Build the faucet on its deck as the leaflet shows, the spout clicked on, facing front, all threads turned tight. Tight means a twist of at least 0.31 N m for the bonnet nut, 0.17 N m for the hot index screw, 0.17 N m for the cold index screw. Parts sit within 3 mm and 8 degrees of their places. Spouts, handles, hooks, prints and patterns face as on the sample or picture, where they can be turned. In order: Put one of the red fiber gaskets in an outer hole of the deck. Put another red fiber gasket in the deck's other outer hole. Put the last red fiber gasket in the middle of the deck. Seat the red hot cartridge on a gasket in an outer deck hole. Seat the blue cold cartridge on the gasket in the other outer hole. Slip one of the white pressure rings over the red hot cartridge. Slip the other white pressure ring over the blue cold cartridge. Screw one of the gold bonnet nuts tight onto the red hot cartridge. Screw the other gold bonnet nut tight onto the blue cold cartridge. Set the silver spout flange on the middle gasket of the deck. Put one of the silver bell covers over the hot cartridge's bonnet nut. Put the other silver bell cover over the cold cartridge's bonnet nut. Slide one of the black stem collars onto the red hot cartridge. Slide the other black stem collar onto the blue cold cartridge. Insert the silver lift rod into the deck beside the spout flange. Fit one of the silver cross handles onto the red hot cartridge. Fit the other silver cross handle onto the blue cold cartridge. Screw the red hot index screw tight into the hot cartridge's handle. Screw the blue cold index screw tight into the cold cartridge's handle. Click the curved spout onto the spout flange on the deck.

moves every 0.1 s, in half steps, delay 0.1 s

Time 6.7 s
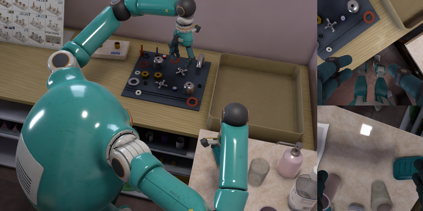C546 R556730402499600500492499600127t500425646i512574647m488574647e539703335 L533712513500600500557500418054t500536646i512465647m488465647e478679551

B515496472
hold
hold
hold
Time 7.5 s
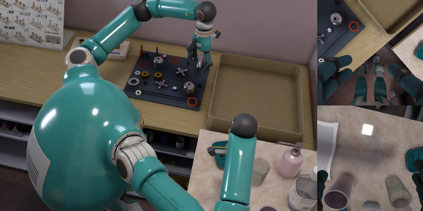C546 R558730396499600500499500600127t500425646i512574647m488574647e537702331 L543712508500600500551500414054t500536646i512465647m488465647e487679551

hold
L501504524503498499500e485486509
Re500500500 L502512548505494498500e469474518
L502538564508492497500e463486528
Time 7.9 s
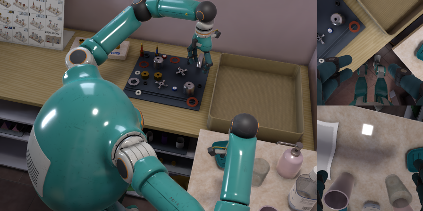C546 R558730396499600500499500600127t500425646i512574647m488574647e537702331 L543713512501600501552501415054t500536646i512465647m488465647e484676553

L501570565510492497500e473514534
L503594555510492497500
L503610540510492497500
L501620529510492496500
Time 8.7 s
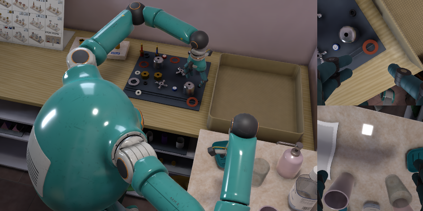C546 R558730396499600500499500600127t500425646i512574647m488574647e537702331 L544756529504599516563509423054t500536646i512465647m488465647e481695562

L499604502509492495500
L500580500509494495500
L500554500506494496500
L500528500
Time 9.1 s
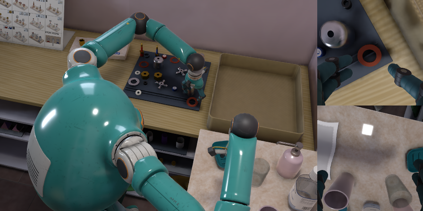C546 R558730396499600500499500600127t500425646i512574647m488574647e537702331 L544776529506597522568512427054t500536646i512465647m488465647e483704561

hold
hold
L500500500502500501500
hold
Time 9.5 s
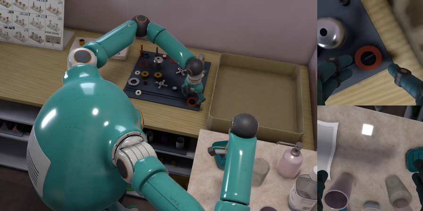C546 R558730396499600500499500600127t500425646i512574647m488574647e537702331 L544779529507597523569512428054t500536646i512465647m488465647e484704561

hold
L500512504503500499500
L499524508503500497500
L500530506503500497500
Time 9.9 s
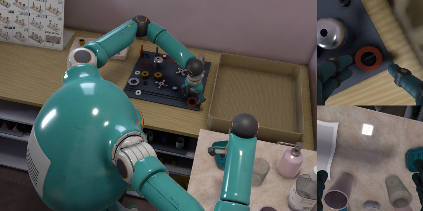C546 R558730396499600500499500600127t500425646i512574647m488574647e537702331 L544780530507597525569513429054t500536646i512465647m488465647e484706561

L501524503
L500514500
hold
hold
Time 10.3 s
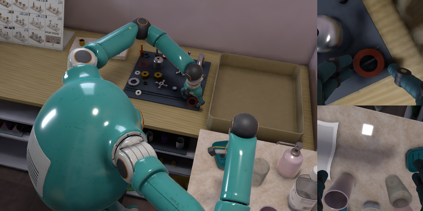C546 R558730396499600500499500600127t500425646i512574647m488574647e537702331 L544785531508596526569513429054t500536646i512465647m488465647e484708561

hold
L500502500
L499504502
L499508502
L501508503
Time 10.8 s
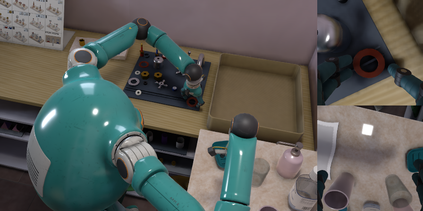C546 R558730396499600500499500600127t500425646i512574647m488574647e537702331 L544785531508596526569513429054t500536646i512465647m488465647e484708561

L501506503
hold
hold
Lt500495500i500504500m500504500
Li500505500m500505500
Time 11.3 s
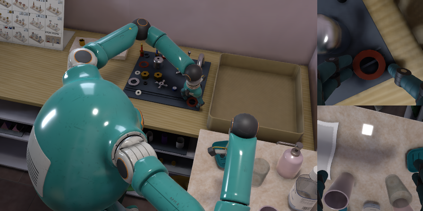C546 R558730396499600500499500600127t500425646i512574647m488574647e537702331 L544786531508596526569513429053t500536646i512465647m488465647e484708561

Lt500495500i500505500m500505500
Lt500494500i500505500m500505500
Lt500494500i500505500m500505500
Lt500494500i500505500m500505500
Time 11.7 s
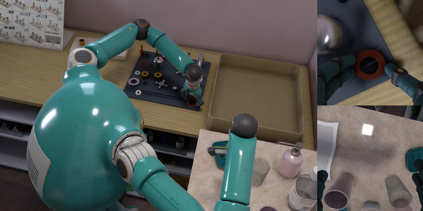C546 R558730396499600500499500600127t500425646i512574647m488574647e537702331 L544786532508596526569514429042t500529646i512471647m488470647e484708561

Lt500500499i500505500m500501500
L500500500i500501500
Lt500495498i500503499m500503499
Lt500491499i500505499m500505499
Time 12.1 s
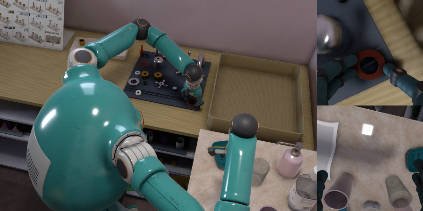C546 R558730396499600500499500600127t500425646i512574647m488574647e537702331 L544786531508596526569514429039t500528645i512473647m488471647e484708561

Lt500489498i500506499m500507499
Li500506499m500506499
hold
hold
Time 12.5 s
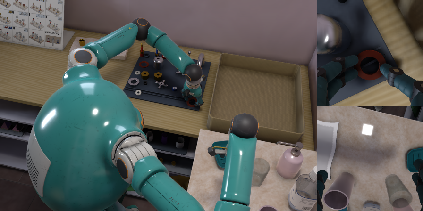C546 R558730396499600500499500600127t500425646i512574647m488574647e537702331 L544786531508596526569513429033t500524645i512474647m488474646e484708561

L500498500
L500496500
L500492500
L500488500
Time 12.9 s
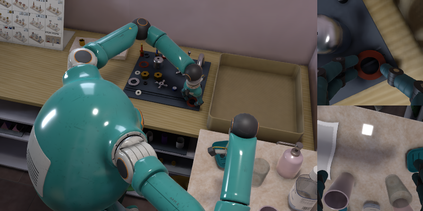C546 R558730396499600500499500600127t500425646i512574647m488574647e537702331 L544785531508596526569513429033t500524645i512474647m488474646e484708561

L499478502
L496464505
L481442516
L462426530497500501500
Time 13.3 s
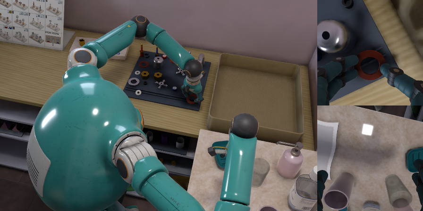C546 R558730396499600500499500600127t500425646i512574647m488574647e537702331 L542777533508596526569513429033t500524645i512474647m488474646e481703563

L437430548
L419446562495498502500
L407468570
L404482571495498502500
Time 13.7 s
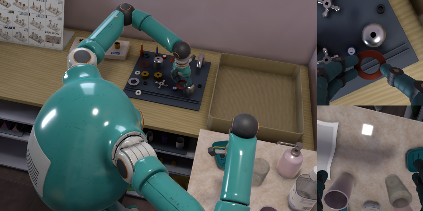C546 R558730396499600500499500600127t500425646i512574647m488574647e537702331 L525765545507597523569512429033t500524645i512474647m488474646e461696574

L403492573e379478532
L402498575495500502500e374480522
L403500573495500502500e372484512
L401500572495498502500e375482499
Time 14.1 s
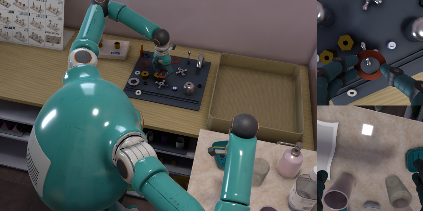C546 R558730396499600501499499600127t500425646i512574647m488574647e537703331 L504764561506598519569510429033t500524645i512474647m488474646e434692579

L401500574495498502500e378476487
L401504574494498504500
L402500575495498502500
L402500575495498502500
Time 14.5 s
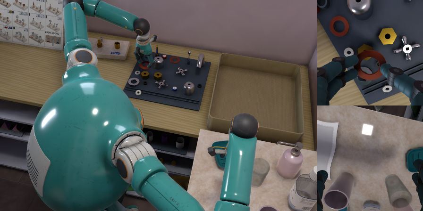C546 R558730396499600500499500600127t500425646i512574647m488574647e537702331 L482764577505599515570507429033t500524645i512474647m488474646e408687575

L402500575495500502500
L402500575495500502500
L403500573495498502500e436488461
L403500573495498502500
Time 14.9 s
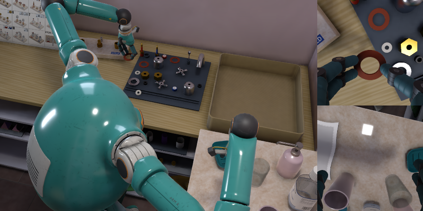C546 R558730396499600500499500600127t500425646i512574647m488574647e537702331 L461764593504599511571505430033t500524645i512474647m488474646e391683566

L402500575495500502500
L402500575495500502500
L403502573495498502500
L402502575e484502487
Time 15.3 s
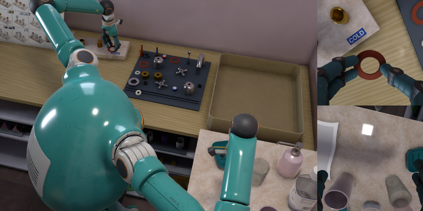C546 R558730396499600500499500600127t500425646i512574647m488574647e537702331 L439764608503600507572503430033t500524645i512474647m488474646e384681560

L402500575497500503500e490508494
L403500573495500502500
L403500573
L403502573497500503500
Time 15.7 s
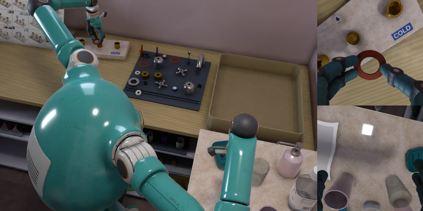C546 R558730396499600500499500600127t500425646i512574647m488574647e537703331 L418764624502600504572501431033t500524645i512474647m488474646e383682560

L411510569497500503500
L421522561497500501500
L447532541497498501500
L475536520
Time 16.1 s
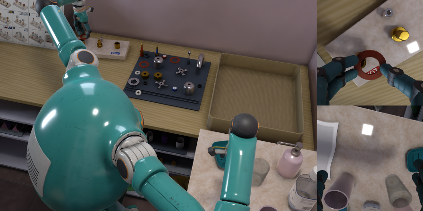C546 R558730396499600500499500600127t500425646i512574647m488574647e537703331 L401768637501600500572499431033t500524645i512474647m488474646e391686567

L491526507499500502500
hold
hold
L500500500
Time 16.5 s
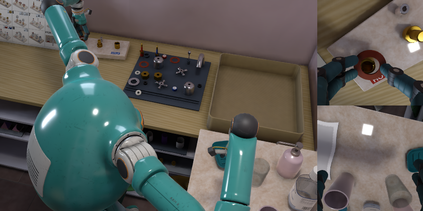C546 R558730396499600500499500600127t500425646i512574647m488574647e537703331 L400771637500600500572500431033t500524645i512474647m488474646e393687568

hold
L494504500
L488506497
L490504498
hold
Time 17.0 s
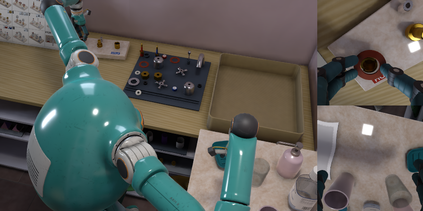C546 R558730396499600500499500600127t500425646i512574647m488574647e537703331 L398772637500600500572500431033t500524645i512474647m488474646e393687568

L498500499
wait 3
L500502500
L500504500
L500508500
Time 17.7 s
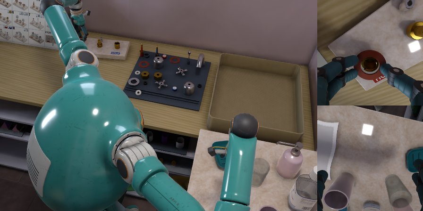C546 R558730396499600500499500600127t500425646i512574647m488574647e537703331 L398773637500600500572500431033t500524645i512474647m488474646e393687568

L500510500
L500512500
L500512500
L500512500
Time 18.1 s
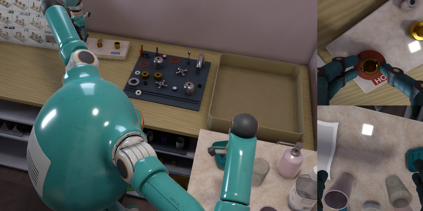C546 R558730396499600500499500600127t500425646i512574647m488574647e537703331 L398775637500600500572500431033t500524645i512474647m488474646e393688569

L500510500
L500510500
L500510500
L500510500
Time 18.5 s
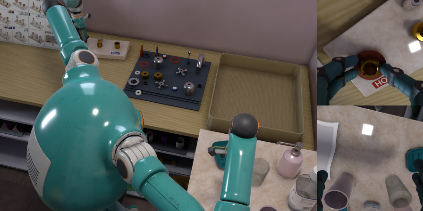C546 R558730396499600500499500600127t500425646i512574647m488574647e537703331 L398777637500600500572500431033t500524645i512474647m488474646e394688569

L500512500
L500512500
L500510500
L500510500
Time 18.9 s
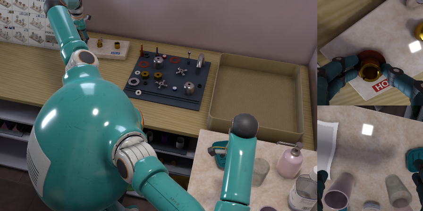C546 R558730396499600500499500600127t500425646i512574647m488574647e537703331 L398780637500600500572500431033t500524645i512474647m488474646e396689570

L500512500
L500512500
L500500500
hold
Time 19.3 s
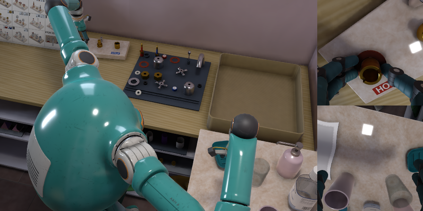C546 R558730395499600500499500600127t500425646i512574647m488574647e537703331 L398781637500600500572500431033t500524645i512475647m488474646e396689570

hold
L501500498
hold
hold
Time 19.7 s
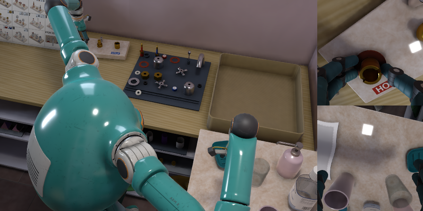C546 R558730396499600500499500600127t500425646i512574647m488574647e537703331 L398781637500600500572500431033t500524645i512475647m488474646e396689570

hold
Lt500497499i500502499m500502500
Lt500503500i500498500m500498500
Lt500507500i500495500m500496500
Lt500508500i500494500m500495500
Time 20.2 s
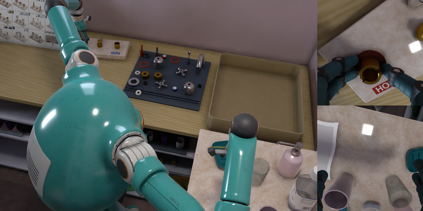C546 R558730396499600500499500600127t500425646i512574647m488574647e537703331 L398781637500600500572500431037t500527645i512473646m488473646e396689570

Li500496500
Lt500502500
hold
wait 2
L500476500
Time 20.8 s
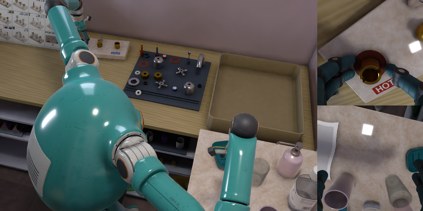C546 R558730396499600500499500600127t500425646i512574647m488574647e537703331 L398781637500600500572500431046t500532645i512469646m488469646e396689570

L505450498t500505500i500495500m500496500
L526430495500502500500
L551426491500504500500i500496500
L582440484500506500500
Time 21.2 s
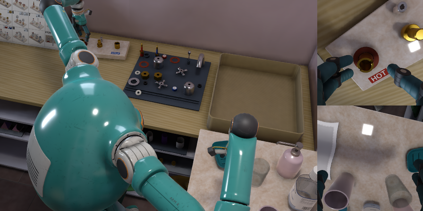C546 R558730396499600500499500600127t500425646i512574647m488574647e537702331 L404767636500600500571500430053t500536645i512465646m488466646e391685567

L604462478500508500500
L616480476500508500500
L620492476500508500500
L620498476500510500500
